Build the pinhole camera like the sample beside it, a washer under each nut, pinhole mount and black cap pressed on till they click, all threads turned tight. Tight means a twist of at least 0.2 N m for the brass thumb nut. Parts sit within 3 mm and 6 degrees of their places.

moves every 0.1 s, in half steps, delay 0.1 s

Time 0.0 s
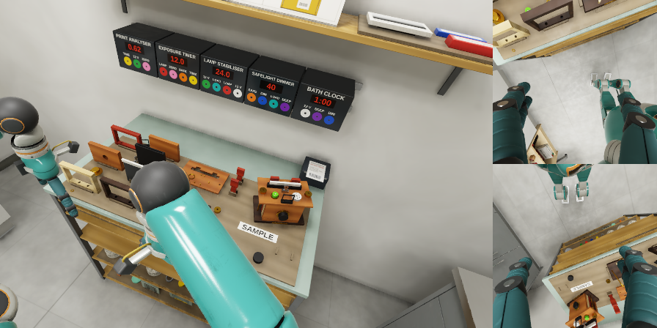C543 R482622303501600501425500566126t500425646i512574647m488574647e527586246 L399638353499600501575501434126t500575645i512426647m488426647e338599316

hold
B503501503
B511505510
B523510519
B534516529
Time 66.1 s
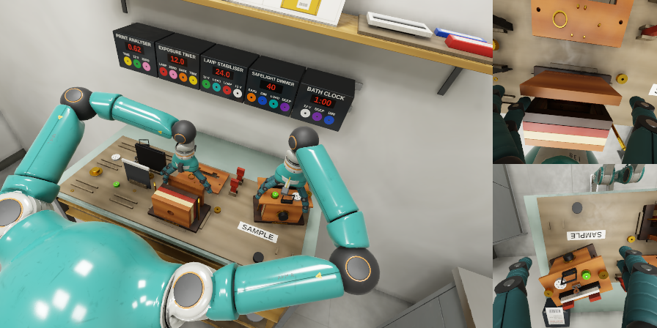C543 R549648372500600500405500532126t500425646i512574647m488574647e570614304 L470675403500600501597500474126t500588638i512401631m488421643e396606409

Lt500498501i500507504
Li500508505
R497502502500502500500 L498496501i500507505
R480510520500514500500 L496470501i500507505
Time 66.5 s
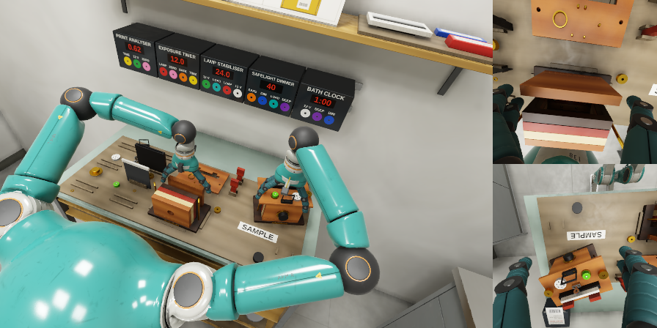C543 R549648372500600500405500532126t500425646i512574647m488574647e570614304 L470675403500600501597500474126t500585639i512410636m488416641e396606409

R460522540500526500500 L488444504
R440532557500538500500 L460438513e453472490
R429536565500546500500 L428448521i500502501e425478493
R424538572500548500500 L407462529e406488495
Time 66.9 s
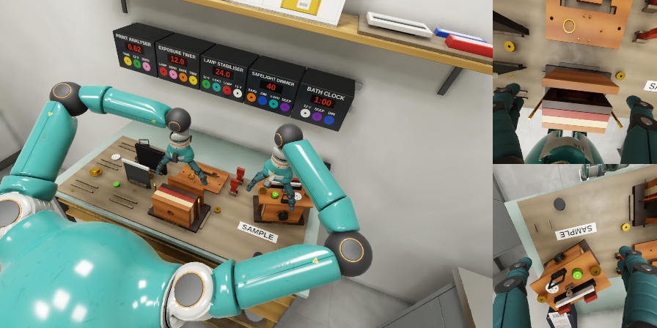C543 R540653381500600500415500552126t500425646i512574647m488574647e569613313 L464664405500600501597500474126t500585639i512415640m488416641e392602408

R424540572500548500500 L397476532e398500494
R425540571501548502500 L393482534e396504488
R425540571501550502500 L394482532
R425540571500550500500 L396480530
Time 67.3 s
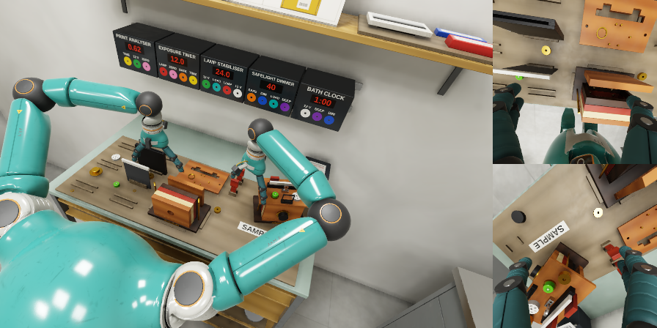C543 R523661397500600500438500579126t500425646i512574647m488574647e563611331 L442658412501600501597499474126t500585639i512416640m488416641e370601406

R424540572500548500500 L395482533
R424538572503548500500 L393482534
R425540571502550499500e438504574 L395480533e418518464
R425540571500550500500e429506573 L397480532e425516459
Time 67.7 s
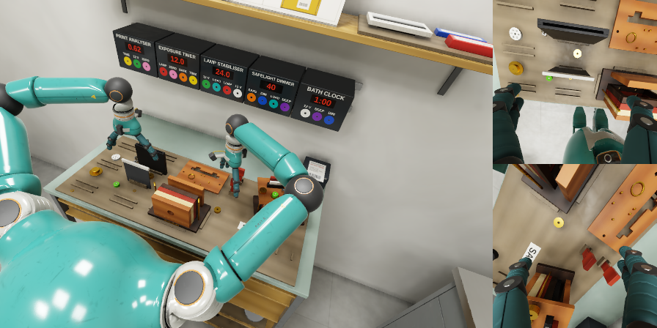C543 R507670412500600500470500596126t500425646i512574647m488574647e552613349 L419654419501600500597500474126t500585639i512416640m488416641e350605401

R425538571501548502500e427512569 L395480533e432518459
R427540572501548502500 L395482533
R427540572500548500500 L401482531
R427542569500546500500 L419486525
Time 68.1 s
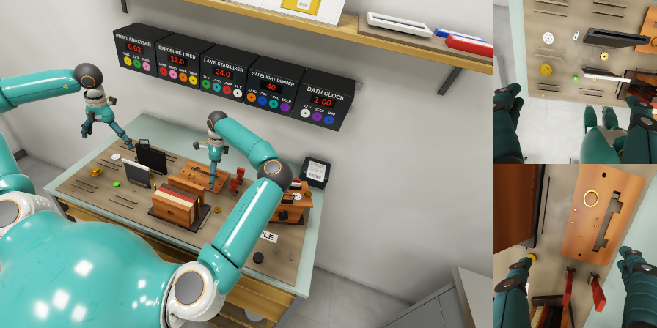C543 R491679428500600499507501600126t500425646i512574647m488574647e536616364 L396650425501600500597499474126t500585639i512416640m488416641e334609392

R434542562502542499500 L439488518
R457548539502528499500 L467494509
R483550518502514499500e476522515
R498532504
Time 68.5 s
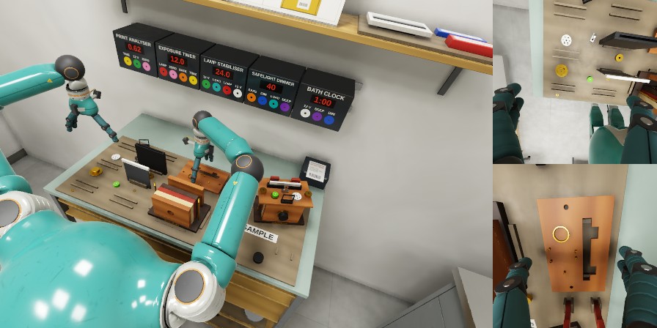C543 R479689439500600499532501595126t500425646i512574647m488574647e519623375 L385649429500600500597500475126t500585639i512416640m488416641e328613387

L503498500
R500500500
hold
hold
Lt500498501i500501501m500501500
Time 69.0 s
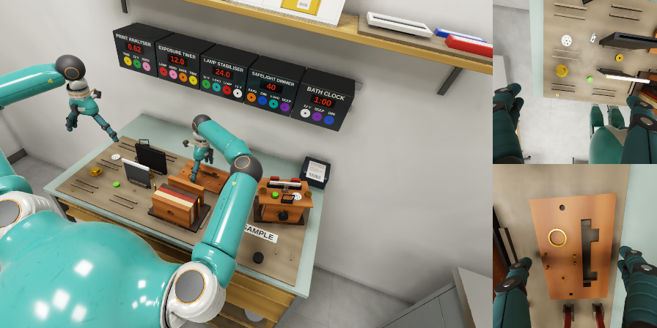C543 R479691439500600500533500594126t500425646i512574647m488574647e518625376 L385648429500600500597500475126t500585639i512416640m488416641e328613387

Lt500495503i500505503m500505502
Lt500492505i500508505m500508504
Lt500492505i500509505m500508505
Lm500506504
hold
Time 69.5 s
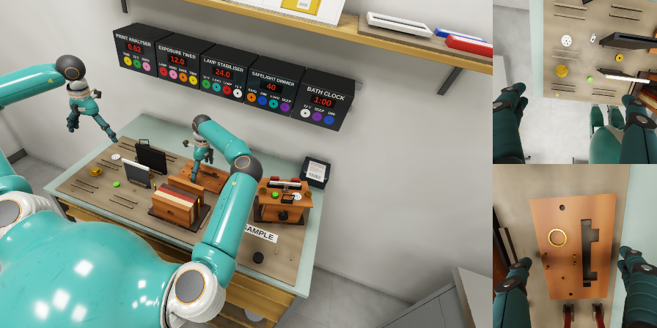C543 R479691439500600500533500595126t500425646i512574647m488574647e518625375 L385648429500600500597500475126t500578644i512422644m488422644e328613387

hold
hold
R498516501 Lt500495500i500506501m500505500
R498530501502498499500 Lt500488500i500513501m500512500
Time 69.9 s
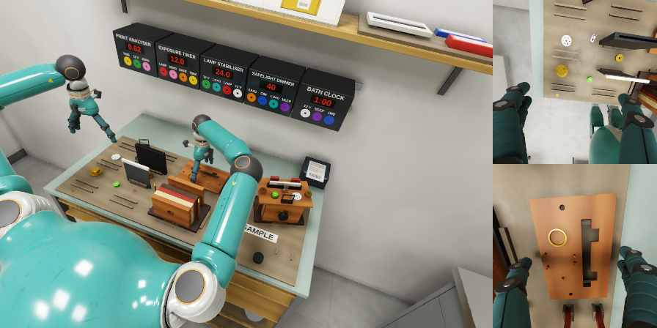C543 R479691439500600500533500595126t500425646i512574647m488574647e518625375 L385648429500600500597500475126t500575645i512426646m488426647e328613387

R498532501 Li500513500m500512500
R498522501 Lt500490500i500511500m500511500
R500512500 Lt500493500i500510500m500511500
Lt500494500i500511500m500511500
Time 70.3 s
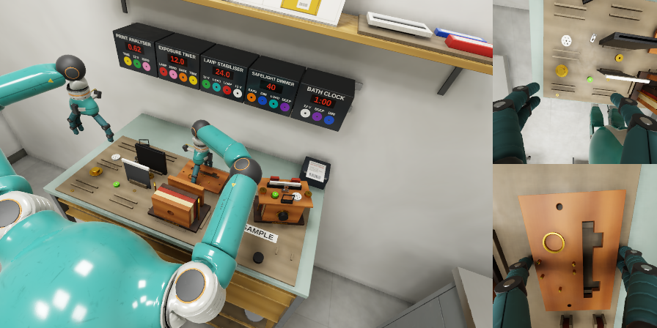C543 R479697439501600501532499595126t500425646i512574647m488574647e518628376 L385648429500600500597500475105t500562646i512441647m488440647e328613387

Lt500494500i500511500m500511500
Lt500494500i500511499m500511499
Lt500493500i500511494m500511495
Lt500492499i500512489m500512490
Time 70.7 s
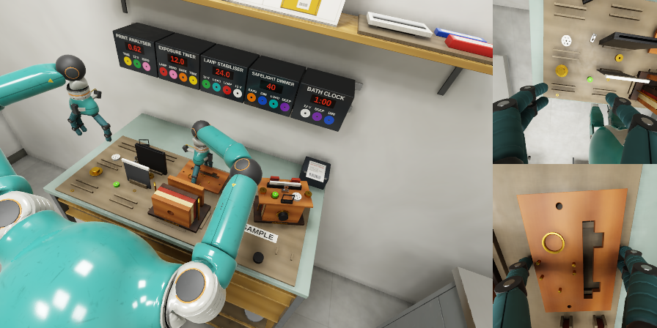C543 R479697439501600501532499595126t500425646i512574647m488574647e518628376 L385648429500600500597500475084t500555646i512454646m488453646e328613387

Lt500491499i500513485m500513485
Lt500491496i500511489m500511488
Lt500491493i500510494m500510493
Lt500490489i500510498m500510498
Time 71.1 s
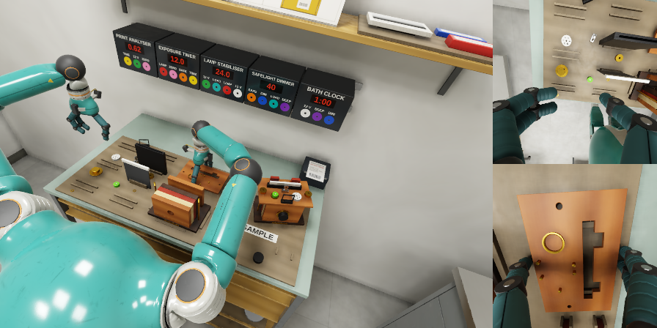C543 R479697439501600501532499595126t500425646i512574647m488574647e518628376 L385648429500600500597500475057t500544644i512470632m488469632e328613387

Rt500507500i500494500m500494500 Lt500488487i500506499m500506499
Rt500512500i500488500m500488500 Lt500489491i500506500m500505500
Rt500511500i500489500m500489500 Lt500492495i500504500m500505500
Rt500505502i500499501m500499501 Lt500494498
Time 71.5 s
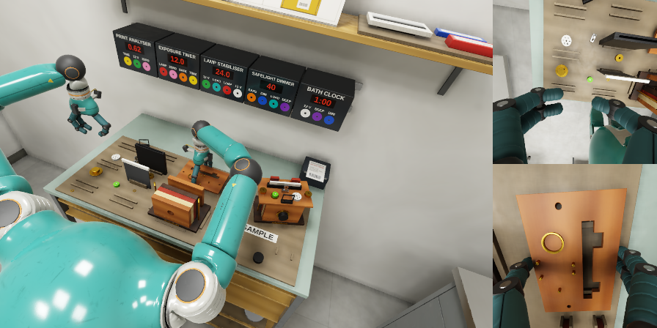C543 R479697439501600501532499595120t500430645i512568647m488568647e518628376 L385648429500600500597500475036t500530630i512478631m488477631e328613387

Rt500515505i500492504m500492504 Lt500495500
Rt500527506i500482505m500482505 Lt500495500m500500499
R500490500t500528505i500476505m500476505 L495506494t500494499i500503499m500502499
R501466502t500530503i500475504m500475504 L481524482500502500500t500499500i500501500m500501500
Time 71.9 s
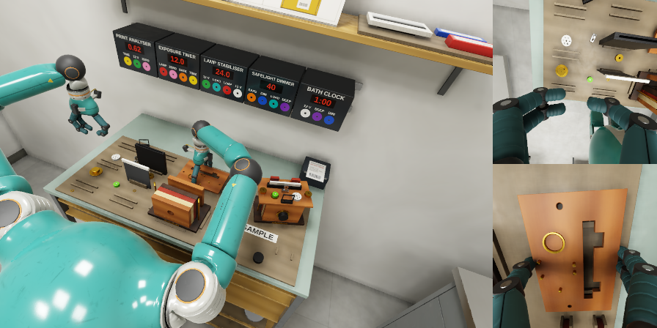C543 R479697439501600500532499595119t500433647i512569647m488568647e518628376 L385648429500600500597500474027t500524630i512480631m488480630e328613387

R501440502 L467542469500504500500t500498499i500503499m500502500
R499424498e492460493 L455556456500506500500t500493497i500506498m500506498
R496416495e493454488 L447566449500508500500t500498500i500499500m500499500
R494414489e496454485 L443568447500508500500
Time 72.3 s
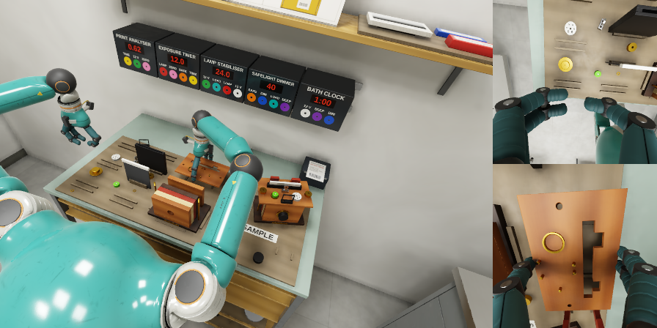C543 R479684439501600501532499595118t500433647i512568648m488568648e518622375 L378658421500600501596500471018t500519628i512484629m488484629e321617381

R492418476e504458485 L446570448499506498500
R486424458e515454476 L450568450499506498500
R480434440e523452470 L454570455498506501500
R474444425e529452466 L461570464
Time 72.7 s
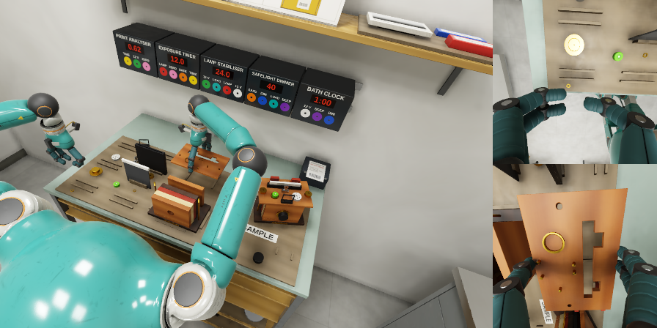C543 R476667432501600501532499595118t500433647i512568648m488568648e519613371 L367673410500600500594500466022t500520629i512481630m488481630e311625365

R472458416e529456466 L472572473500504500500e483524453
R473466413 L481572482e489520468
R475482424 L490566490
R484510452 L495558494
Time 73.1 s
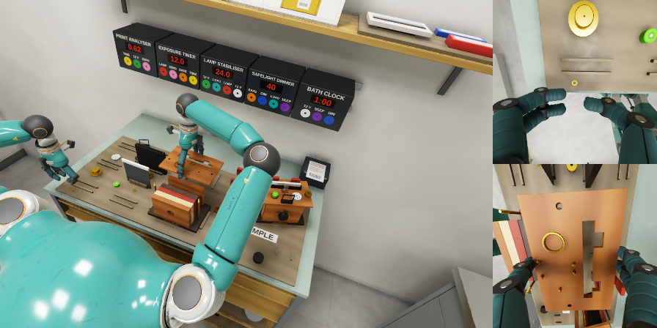C543 R471659415501600501532499595118t500433647i512568648m488568648e525603364 L361689405500600500593500464022t500520629i512481630m488481630e307630355

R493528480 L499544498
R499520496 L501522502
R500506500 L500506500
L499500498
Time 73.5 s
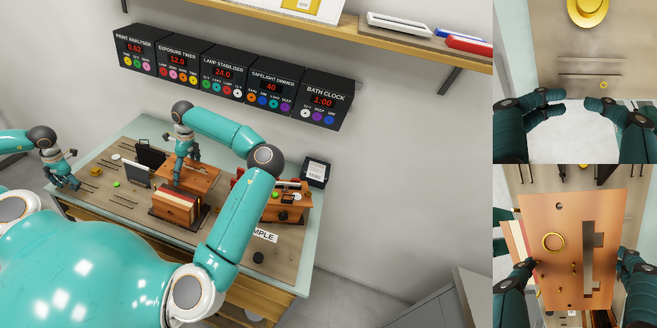C543 R469663410501600501532499595118t500433647i512568648m488568648e527603363 L361696405500600500593500464022t500520629i512481630m488481630e306629354

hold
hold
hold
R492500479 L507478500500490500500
